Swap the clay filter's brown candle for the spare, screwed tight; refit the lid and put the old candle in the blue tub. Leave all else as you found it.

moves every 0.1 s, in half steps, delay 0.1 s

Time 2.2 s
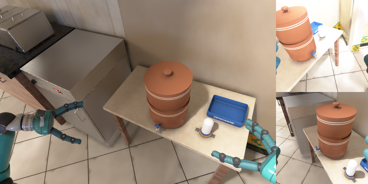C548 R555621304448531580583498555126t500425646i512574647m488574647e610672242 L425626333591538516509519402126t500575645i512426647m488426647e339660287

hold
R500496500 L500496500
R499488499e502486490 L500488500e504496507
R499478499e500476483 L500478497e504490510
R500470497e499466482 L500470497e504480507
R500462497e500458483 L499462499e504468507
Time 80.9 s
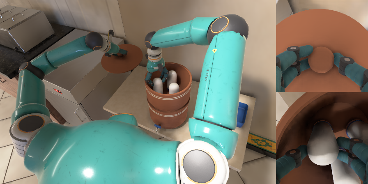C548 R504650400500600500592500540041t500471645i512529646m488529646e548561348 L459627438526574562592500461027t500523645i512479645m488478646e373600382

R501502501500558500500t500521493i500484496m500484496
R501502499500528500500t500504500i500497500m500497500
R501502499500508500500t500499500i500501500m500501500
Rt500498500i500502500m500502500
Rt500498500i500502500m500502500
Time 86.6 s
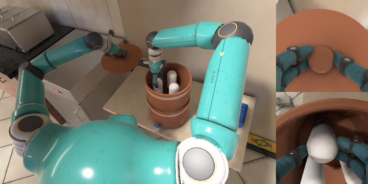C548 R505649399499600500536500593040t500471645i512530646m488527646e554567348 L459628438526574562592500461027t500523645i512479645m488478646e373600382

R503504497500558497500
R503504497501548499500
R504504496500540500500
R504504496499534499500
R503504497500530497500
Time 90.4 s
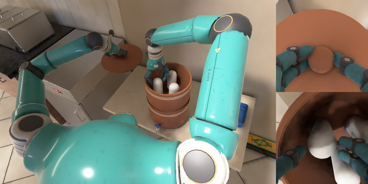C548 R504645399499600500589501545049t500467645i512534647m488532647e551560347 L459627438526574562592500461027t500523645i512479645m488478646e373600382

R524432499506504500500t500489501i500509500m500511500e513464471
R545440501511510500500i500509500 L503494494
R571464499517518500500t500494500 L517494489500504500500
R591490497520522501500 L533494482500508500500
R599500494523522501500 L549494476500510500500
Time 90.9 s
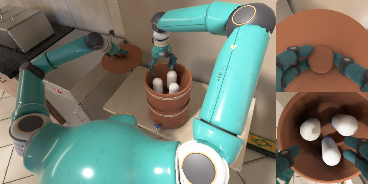C548 R514630400499600508593498538068t500457646i512542647m488542647e558552337 L460628437527574562591500460027t500523645i512479645m488478646e374600382

R599502491524522499500e562492435 L563494468500514500500
R597502485524524496500e554492435 L573494461500516500500
R595502481524524496500e554496429 L576494455500518500500
R595502476523522495500 L575496451500518500500
R594498474524522494500e556518428 L575490451501518499500
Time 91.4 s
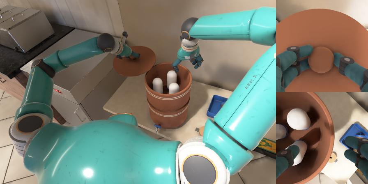C548 R542631398504595529598491515070t500456646i512543647m488543647e575551320 L478629429535575557585500448027t500523645i512479645m488478646e386601386

R593504470523524492500e558532428 L573496447500518500500
R591504466521524493500e556542428 L572496445500518500500
R589500463523522492500e550544422 L569492442501518499500
R586502457521522491500e539540425 L567496439500518500500
R580502457520522489500e533542427 L562498438500518500500
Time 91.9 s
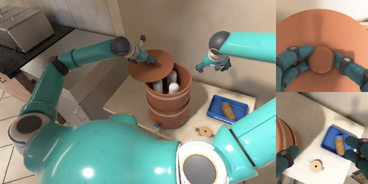C548 R568631390518586547598484490070t500456646i512543647m488543647e591560299 L499628415544574551575500434027t500523645i512479645m488478646e400601389

R573498458519520488500e527542430 L557492441501516499500
R560502462514518489500 L547494447500514500500
R545500469512514492500 L536494457500512500500
R530500477509508495500 L525494471500508500500
R519502485504506496500 L513494482500504500500
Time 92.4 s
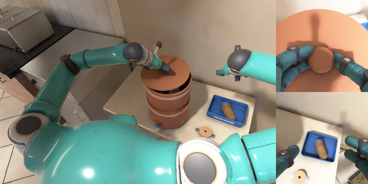C548 R587631380535576555593479470070t500456646i512543647m488543647e598570282 L515629401551574544565500424027t500523645i512479645m488478646e413602389

R509500495501504499500 L504492490
R501500499
hold
hold
hold
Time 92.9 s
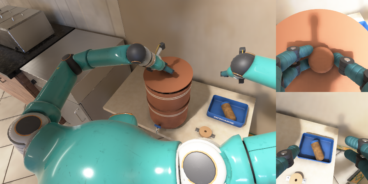C548 R590631378537574556592478467070t500456646i512543647m488543647e598571279 L517629398552574543563500423027t500523645i512479645m488478646e415602389

hold
L497496497
L497500497
L500504497
L500504497
L500504497
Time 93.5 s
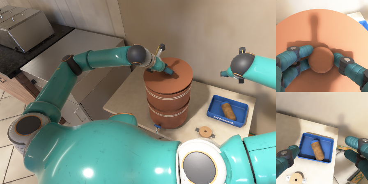C548 R590631378537574556592478467070t500456646i512543647m488543647e598571279 L517631398552574543563500423027t500523645i512479645m488478646e415602389

L499504496
L499504496
L497504497
L499504499
L499504499
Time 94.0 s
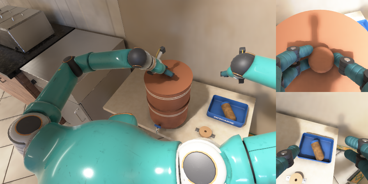C548 R590631378537574556592478467070t500456646i512543647m488543647e598571279 L517634398552574543563500423027t500523645i512479645m488478646e415604389

L497504497
L497506497
L497510497
L499494499500500500500
hold
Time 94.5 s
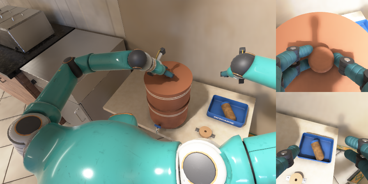C548 R590631378537574556592478467070t500456646i512543647m488543647e598571279 L517635398552574543563501423027t500523645i512479645m488478645e415605389

L499494499
hold
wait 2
L499494499500500500500
hold
hold
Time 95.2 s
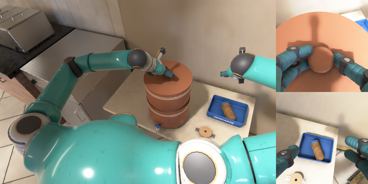C548 R590631378537574556592478467070t500456646i512543647m488543647e598571279 L517635398552574543563500423027t500523645i512479645m488478645e415605389

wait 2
L499500499t500482493i500515495m500512497
Lt500498500i500502500m500501500
Lt500501500i500499500m500499500
L500500500t500502500i500498500m500498500
Lt500503500i500497500m500497500
Lt500506500i500494500m500493500
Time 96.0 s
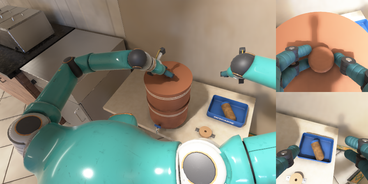C548 R590631378537574556592478467070t500456646i512543647m488543647e598571279 L517635398552574543563500423033t500526645i512476646m488476646e415605389

Lt500506500i500493500m500492500
Li500495500
Lm500497500
Lt500501500m500500501
L500492500t500508500i500492500m500493501
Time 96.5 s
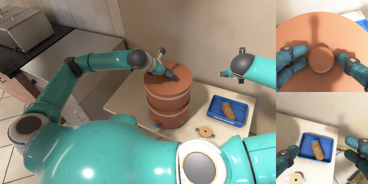C548 R590631378537574556592478467070t500456646i512543647m488543647e598571280 L517635398552574543563500423046t500532645i512469646m488468646e415605389

L500476500t500512500i500488500m500488500
L499458501
L499440501m500494500
L487434512500498500500
L465442533500490500500
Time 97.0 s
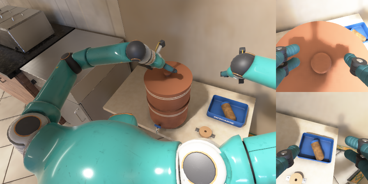C548 R590631378537574556592478467070t500456646i512543647m488543647e598571279 L517624399552574543563500423069t500543645i512458646m488457647e416600389

L446460551500484500500
L431482560500482500500
L423496562500482500500
L421500559500480500500
L422500555500480500500
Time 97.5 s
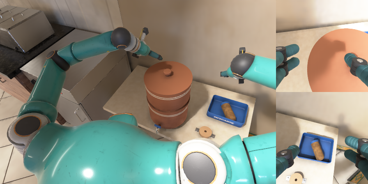C548 R590631378537574556592478468070t500456646i512543647m488543647e598571279 L499618413545574550574500433069t500544645i512458646m488457647e403595389

L424500550500482500500
L430500542500484500500
L441500534500486500500
L454500524501488501500
L468498516501492501500
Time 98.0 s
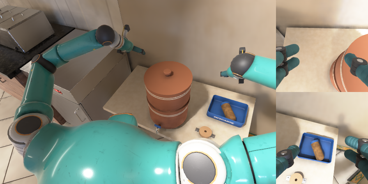C548 R590631378537574556592478468070t500456646i512543647m488543647e598571279 L480618425537574556584500446069t500544645i512457646m488457647e388596387

L483498508500496500500
L493500504
hold
hold
hold
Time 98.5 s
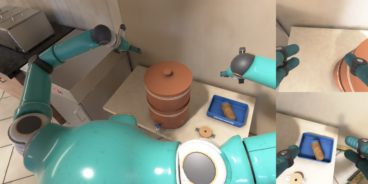C548 R590631378537574556592478467070t500456646i512543647m488543647e598571279 L476618427535574557585500448069t500544645i512458646m488457647e385596386

hold
hold
hold
hold
hold
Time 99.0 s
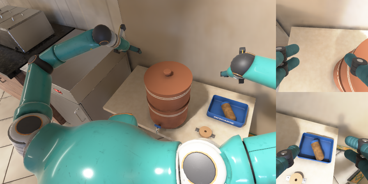C548 R590631378537574556592478467070t500456646i512543647m488543647e598571279 L476618427535574557585500448069t500544645i512458646m488457647e385596386

done
